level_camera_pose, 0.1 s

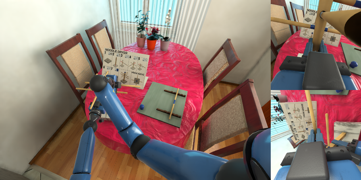R -100 498 546, 23 68 70, -8 73 -68, 8. L -218 615 561, 12 -3 99, 99 0 -12, 23. Base. Head -14 45. Camera 782, 0 70 71, 100 0 0
R475625386523568570492573432008 L445654390512497599599500488023 B500500500 E500500

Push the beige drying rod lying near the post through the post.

R465624387523568570492573432000 L445654390512498599599500488000
